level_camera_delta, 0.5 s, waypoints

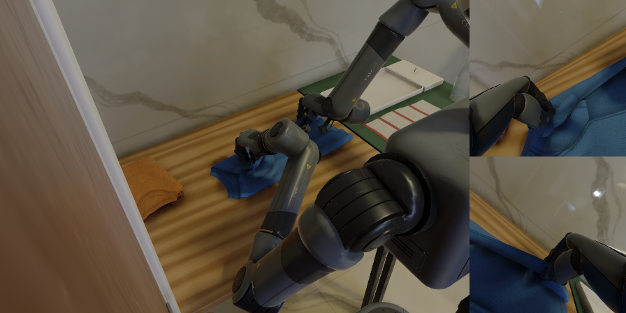R 151 730 986, -26 87 41, -49 -49 73, 0, tips 15 38 124, 24 50 125, 6 51 125, -13 47 121. L -20 719 803, -16 97 19, 68 25 -69, 0, tips 13 -38 124, 23 -46 123, 6 -51 126, -13 -47 121. Base. Camera 766, -6 66 75, 100 10 0

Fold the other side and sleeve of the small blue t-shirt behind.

R500502500t506535483i498480490m500490495r500500500 L500508501500500500500t508466484i498517492m500514493r500500500 B500500500
